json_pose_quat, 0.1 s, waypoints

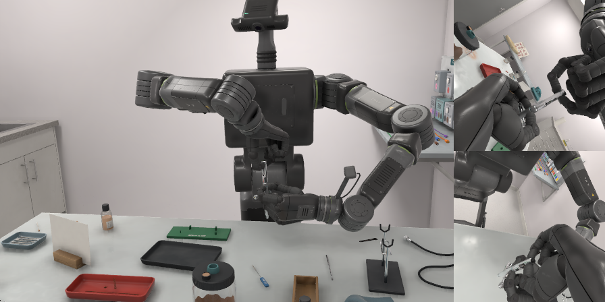R 445 -29 223, -9 7 -99, -78 62 11, 0, tips 17 35 106, 19 56 107, 6 44 69, -10 40 61, -21 40 56. L 437 -40 176, -65 -73 21, -75 67 2, 0, tips 19 -36 106, 19 -55 108, 7 -45 62, -11 -43 55, -23 -42 51. Base. Camera 1377 -72 502, -97 -5 -24, -4 100 -4
{"right": {"position": [0.445, -0.029, 0.223], "rotation": [0.023, 0.432, -0.900, -0.051], "gripper": 0.000, "thumb": [0.017, 0.035, 0.106], "index": [0.019, 0.056, 0.107], "middle": [0.006, 0.044, 0.069], "ring": [-0.010, 0.040, 0.061], "little": [-0.021, 0.040, 0.056]}, "left": {"position": [0.437, -0.040, 0.176], "rotation": [0.714, 0.264, -0.569, 0.312], "gripper": 0.000, "thumb": [0.019, -0.036, 0.106], "index": [0.019, -0.055, 0.108], "middle": [0.007, -0.045, 0.062], "ring": [-0.011, -0.043, 0.055], "little": [-0.023, -0.042, 0.051]}, "base": [0.000, 0.000, 0.000]}

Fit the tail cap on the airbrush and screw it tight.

{"right": {"position": [0.446, -0.029, 0.224], "rotation": [0.023, 0.346, -0.937, -0.049], "thumb": [0.018, 0.042, 0.102], "index": [0.021, 0.048, 0.103], "middle": [0.006, 0.044, 0.068], "ring": [-0.010, 0.040, 0.060], "little": [-0.020, 0.039, 0.054]}, "left": {"position": [0.437, -0.040, 0.177], "thumb": [0.022, -0.055, 0.095], "index": [0.024, -0.035, 0.090], "ring": [-0.010, -0.044, 0.056], "little": [-0.022, -0.042, 0.050]}, "base": [0.000, 0.000, 0.001]}
